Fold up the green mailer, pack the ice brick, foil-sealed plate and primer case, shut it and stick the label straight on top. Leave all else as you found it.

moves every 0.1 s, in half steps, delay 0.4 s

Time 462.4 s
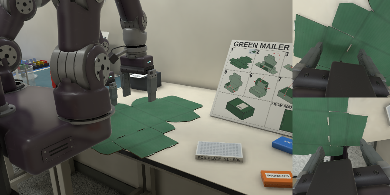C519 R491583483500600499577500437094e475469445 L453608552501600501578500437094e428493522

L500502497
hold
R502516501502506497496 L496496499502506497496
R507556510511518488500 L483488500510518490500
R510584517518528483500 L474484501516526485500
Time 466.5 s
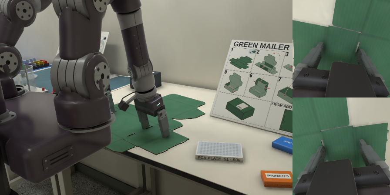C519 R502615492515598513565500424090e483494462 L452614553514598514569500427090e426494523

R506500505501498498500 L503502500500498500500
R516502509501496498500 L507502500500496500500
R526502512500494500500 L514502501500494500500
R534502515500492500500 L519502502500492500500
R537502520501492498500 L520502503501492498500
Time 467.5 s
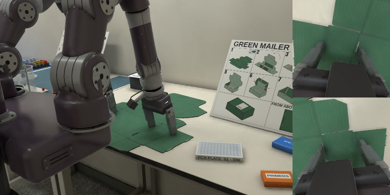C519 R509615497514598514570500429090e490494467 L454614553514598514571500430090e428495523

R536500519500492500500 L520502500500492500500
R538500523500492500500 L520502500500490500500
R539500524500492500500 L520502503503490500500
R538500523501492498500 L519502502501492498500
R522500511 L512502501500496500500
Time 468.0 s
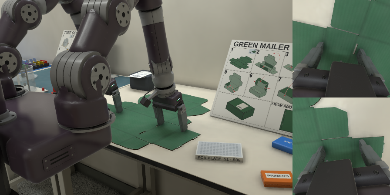C519 R518615501513598515576500434090e497494471 L459614554513598515576500435089e432496523

L503500502
R501488498 L500490500
R497476500 L498478496502504501500
R479460512 L495462476500524503500
R461454526 L495454454501550506500
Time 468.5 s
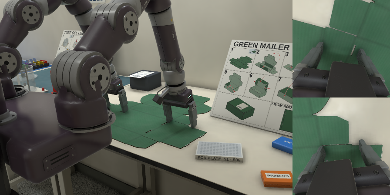C519 R526615506512598516579500439090e501496471 L464614554512598516580500440090e434497522

R443468540500502500500 L494468435500572510500
R430488553501504498500 L492488424499584512500
R427498558501504498500 L493500422498588513500
R431498556 L493500420498592513500
R456498532502502501500 L490498417498592513500
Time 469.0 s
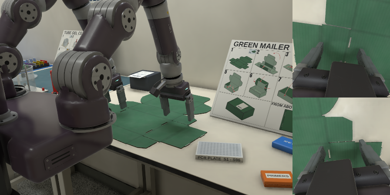C519 R521607510513598516579500439090e493491471 L463606547512598513561503421090e431489515

L490498417498592513500
R497500498 L491498418498592513500
R500500497 L492498424496584512500
L493500452497552508500
L496500485499518502500
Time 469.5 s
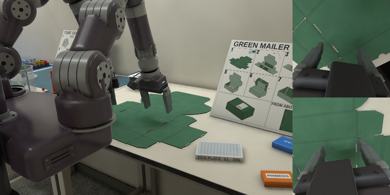C519 R505607523514598516577499436090e484492476 L461606526507600504482506402090e433486506

hold
L498498499
hold
hold
hold
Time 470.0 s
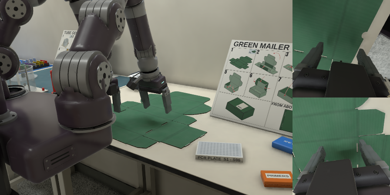C519 R505607522514598516577500436090e484492476 L460606514501600501437502422090e435485500

R498496496
hold
hold
R498500499
hold
B497502497
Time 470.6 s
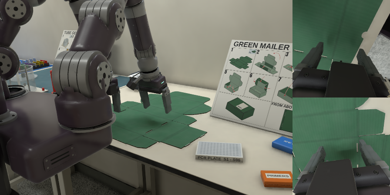C519 R505606522514598516577500436090e484492476 L460606514501600501437502422090e435485500

B489508488
B483513480
B484512482
hold
hold
hold
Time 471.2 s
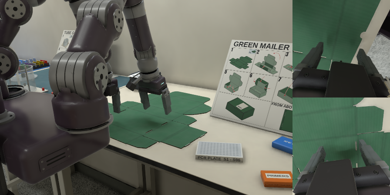C519 R504607518514598516575500434090e480492473 L458606511501600501435501424090e432485498

hold
hold
hold
L495498497
hold
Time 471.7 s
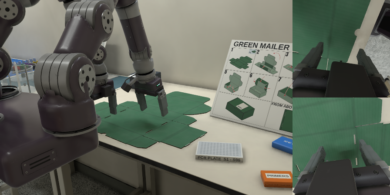C519 R503607517514598516574500433090e479492471 L457606511501600501434501425090e431485498

hold
hold
R493526510500504500480 L492522512500504500504
R489552519500506500500 L485544521500506500500
R493548514500504500500 L490544518500504500500
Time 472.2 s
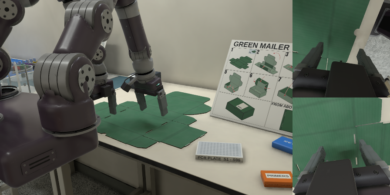C519 R502607516514598516574500433090e479492471 L457606510501600501434501425090e431485498

R498530503500502500500 L497530505500502500500
R499518497 L498518496
R499518497 L498514496
R499522497 L498514499
R499524497 L498514499
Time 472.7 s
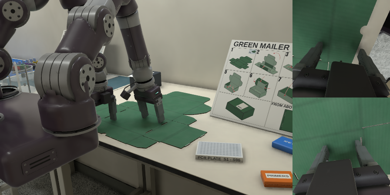C519 R501616519515598515572500431070e479499477 L455614514501600501432501427094e435491503

hold
hold
L498514499497500505495
L499516502
L497516498497500505495
hold
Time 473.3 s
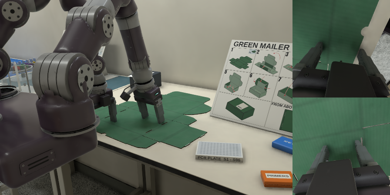C519 R501616519515598516572500431070e479500477 L455615513503600502432503427094e435492503

hold
hold
L497516501497500505505
hold
hold
hold
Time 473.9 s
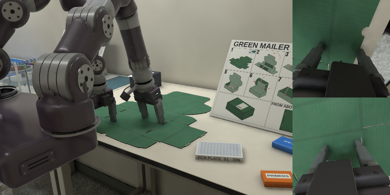C519 R501616519515598516572500431070e479500477 L455615514502600503432504427089e436492503

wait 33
L497512501490500510500
L497508501483500518500
L497502501477500523500
L499498502471500529500
L499496502470500530505
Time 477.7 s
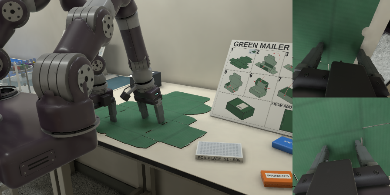C519 R501616519515598516572500431070e479500477 L455615514501600501432501427089e436492504

L501496503470500530505
L502494504468500529505
L499494502472500527505
L498500499482500516504
L493502495493500507500
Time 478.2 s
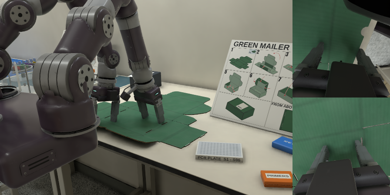C519 R501616519515598516572500431070e479500477 L456611514480596479435471430083e438497509

L488496489504500498500
L482490483511500491500
L489496488520500482500
L493506493523500477500
L495514494524500475500
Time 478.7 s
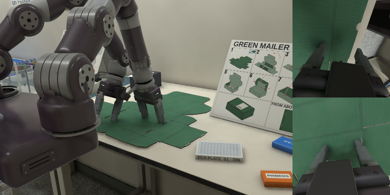C519 R501616519515598515572500431070e479499477 L456609514471591469438457434076e440500512

Re504516508 L493518495527500475500e491474477
L496520499527500475500
L501520503526500476500
L504512505520500482500
L507504505513500487500
